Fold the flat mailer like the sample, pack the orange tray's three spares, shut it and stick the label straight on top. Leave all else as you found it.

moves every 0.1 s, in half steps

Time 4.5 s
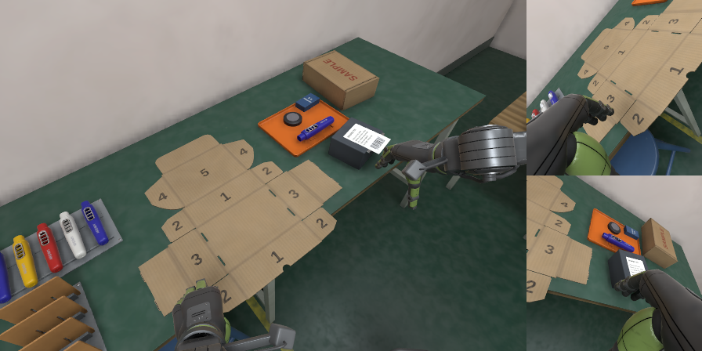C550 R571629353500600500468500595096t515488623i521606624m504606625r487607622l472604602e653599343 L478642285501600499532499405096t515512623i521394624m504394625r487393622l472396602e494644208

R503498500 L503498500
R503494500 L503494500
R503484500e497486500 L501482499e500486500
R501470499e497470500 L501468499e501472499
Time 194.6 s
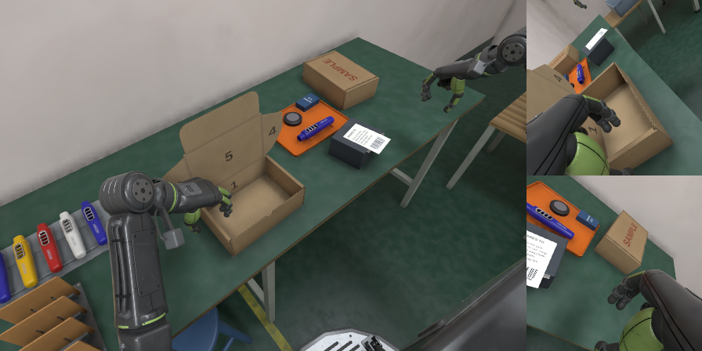C550 R616626423500600501447500585049t515515624i524579625m507579626r490540566l478539560e671596342 L469639337504600508423509437055t515488624i524418626m506418625r490459566l478461560e460631260

L499454487511496485500
L499486493503498494500
hold
L500500500
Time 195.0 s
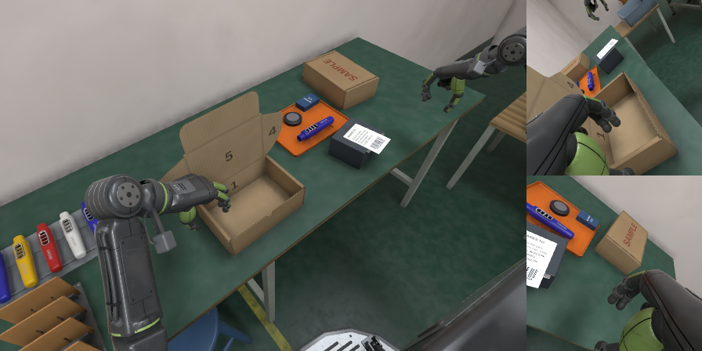C550 R615626422500600501447500585049t515515624i524579625m507579626r490540566l478539560e671596342 L469636337509599512425514436055t515488624i524418626m506418625r490459566l478461560e459631258

hold
hold
B500498505
B500493517
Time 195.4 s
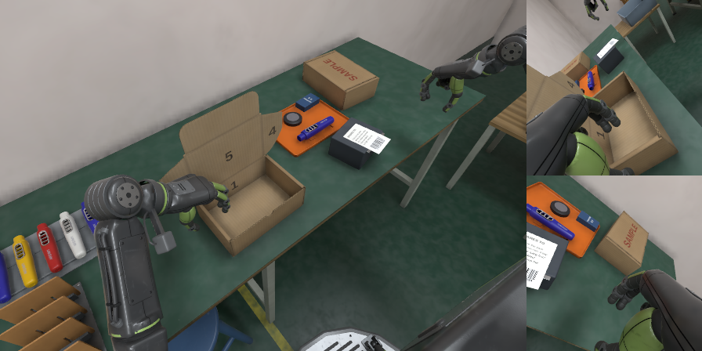C550 R615626423500600501446500584049t515515624i524579625m507579626r490540566l478539560e671596343 L469636336509599511425514435055t515488624i524418626m506418625r490459566l478461560e460631258

B501488532
B502482546
B503477557
B504474565
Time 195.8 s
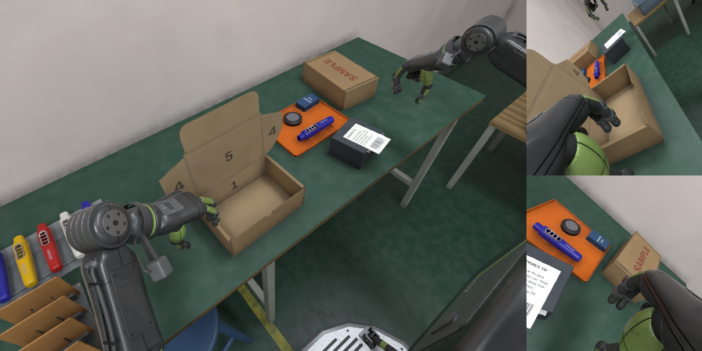C550 R598626432500600501436500577049t515515624i524579625m507579626r490540566l478539560e664596360 L465636327507599513434514426055t515488624i524418626m506418625r490459566l478461560e466631249

B504473570
B504473571
B504473570
B503475565
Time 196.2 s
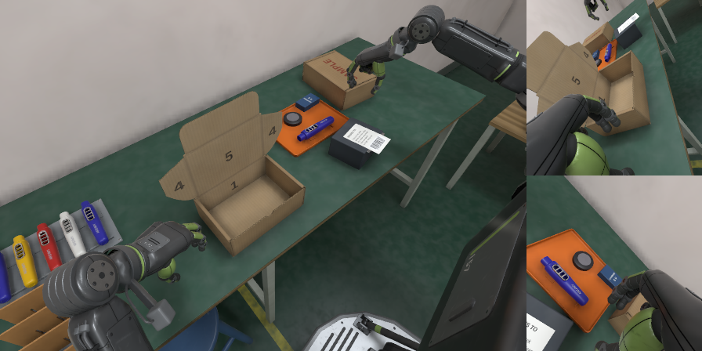C550 R566626443500600501419500559049t515515624i524579625m507579626r490540566l478539560e649596386 L461636310504599514453514413055t515488624i524418626m506418625r490459566l478461560e479631235

B502479555
B502483544
B502488530
B501494516
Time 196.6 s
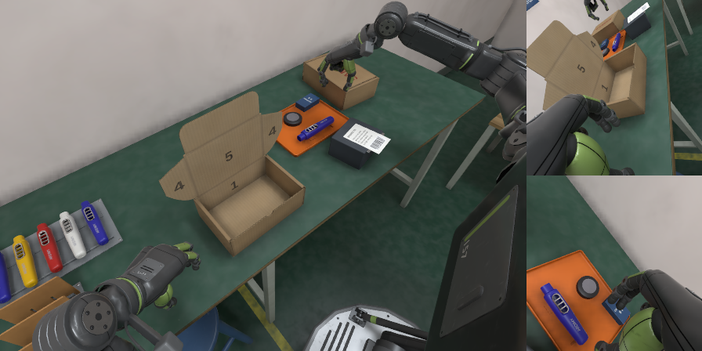C550 R550626445500600501413500549049t515515624i524579625m507579626r490540566l478539560e636596400 L461636301502599514464514408055t515488624i524418626m506418625r490459566l478461560e489631227

hold
hold
L502498496
hold
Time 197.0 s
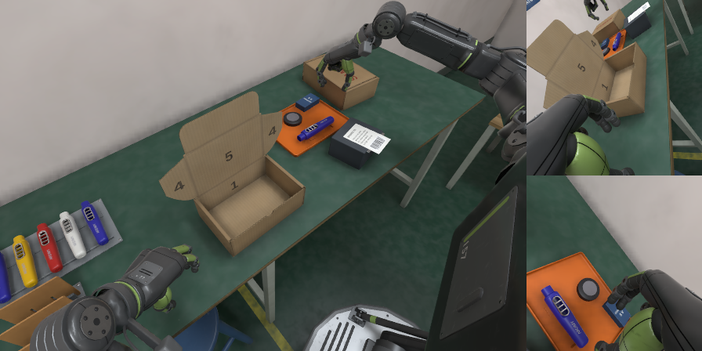C550 R549626445500600501413500549049t515515624i524579625m507579626r490540566l478539560e636596401 L461636300502599514464514408055t515488624i524418626m506418625r490459566l478461560e489631227

hold
hold
hold
R497502494501504501500t500499500i500501500m500501500
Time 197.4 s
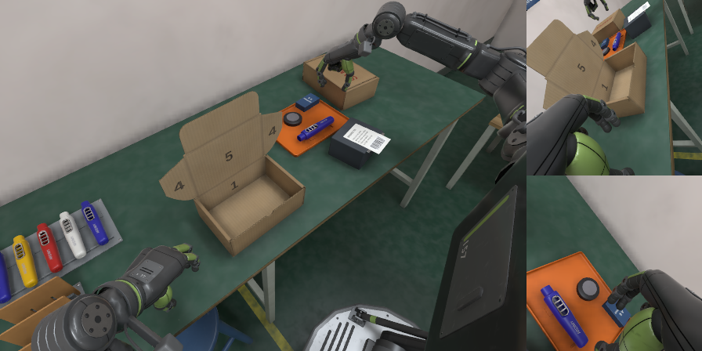C550 R549627445500600501413500549049t515514624i524579625m507579626r490540566l478539560e636596401 L461636301502599514464514408055t515488624i524418626m506418625r490459566l478461560e489631227

R485532484505522506500t500495500i500505500m500505500
R472564472511542509500
R463578466512552513500
R462572467513550515500
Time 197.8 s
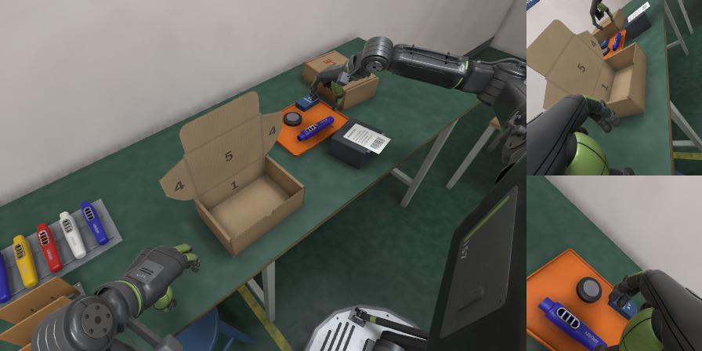C550 R542640440494599508432490573059t515510624i524584625m507584626r490540566l478539560e636601400 L461636300502599514464514408055t515488624i524418626m506418625r490459566l478461560e489631227

R474544478509532510500
hold
hold
hold
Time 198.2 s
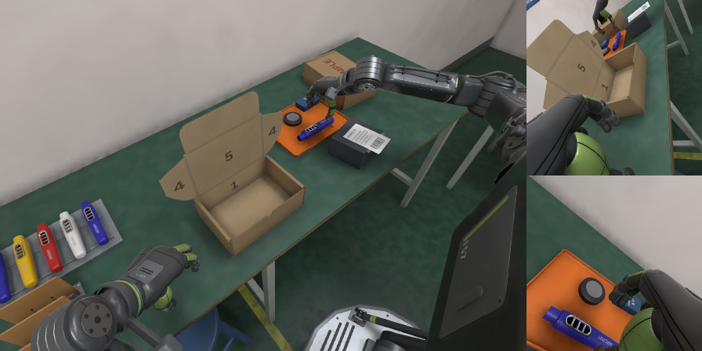C550 R539644439492599512440486578059t515510624i524584625m507584626r490540566l478539560e634608398 L461636300502599514464514408055t515488624i524418626m506418625r490459566l478461560e489631227

hold
hold
hold
R501496499
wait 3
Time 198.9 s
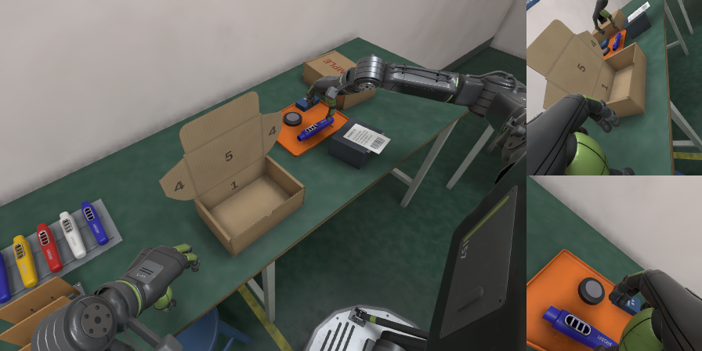C550 R540644439492599511440486578059t515510624i524584625m507584626r490540566l478539560e634608398 L461636300502599514464514408055t515488624i524418626m506418625r490459566l478461560e489631227

R500536503500502500500t500506500i500495500m500495500
R498572507
R495578507t500506500i500495500m500495500
R496562504t500504500i500495500m500494500
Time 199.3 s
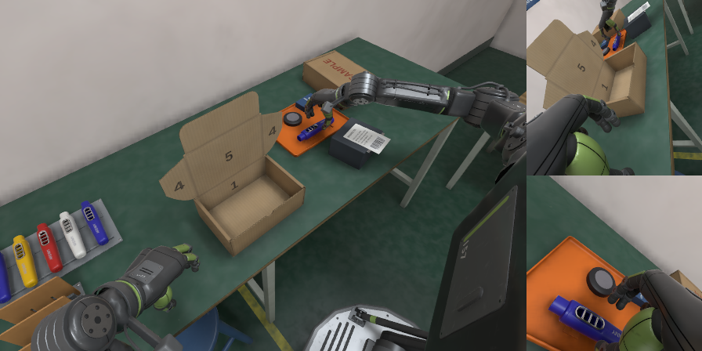C550 R539656441492599511440486579049t515515624i524579625m507579626r490540566l478539560e632614396 L461636300502599514464514408055t515488624i524418626m506418625r490459566l478461560e489631227

R497542500t500504500i500495500m500494500
R500522500t500504500i500495500m500494500
R500508500t500504500i500495500m500494500
Rt500504500i500495500m500494500
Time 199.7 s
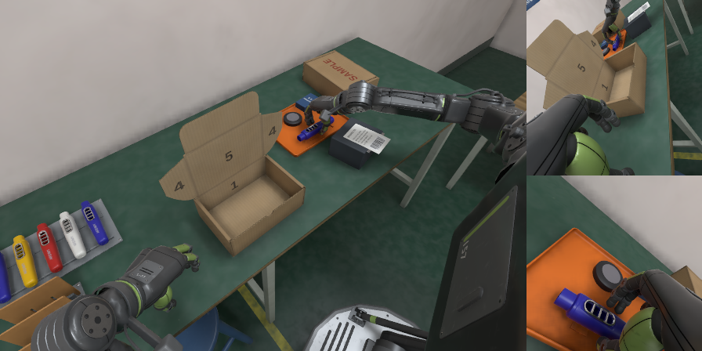C550 R538663441492599511440486579036t515520624i524572625m507571626r490540566l478539560e631617395 L461636300502599514464514408055t515488624i524418626m506418625r490459566l478461560e489631227

R500496497t500504500i500495500m500494500
Rt500504500i500495500m500494500
Rt500505500i500495500m500494500
Rt500500499i500495500m500499500
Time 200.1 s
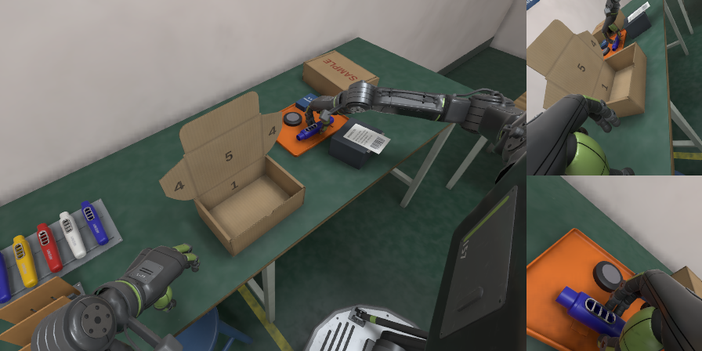C550 R538663441492599511440486579028t515523625i524566625m507566626r490540566l478539560e631617395 L461636300502599514464514408055t515488624i524418626m506418625r490459566l478461560e489631227

R501494499i500495500m500500499
R501488499t500507499i500499499m500496498r500500499
R500470497t501516497i499496498m499492497r500500497l501501498
R499450499t502523495i499493498m499489497
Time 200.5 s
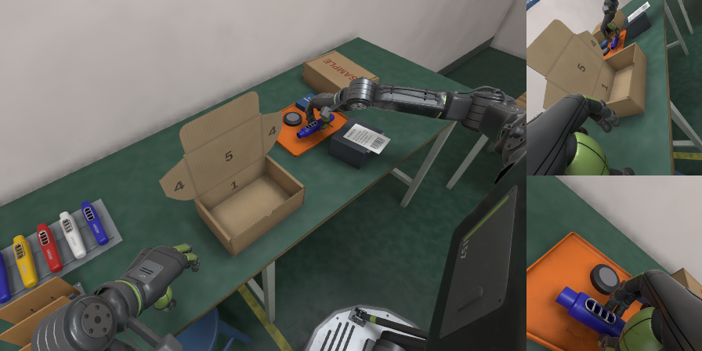C550 R538659441492599511440486579026t515524624i524566625m506565625r490540565l479539559e632616395 L461636300502599514464514408055t515488624i524418626m506418625r490459566l478461560e489631227

R500424500t502522494i499491498m499488496r500500497l501501497
R500410500r500500497
R501438499r500500497l501500498
R500478497r500500497l500500498
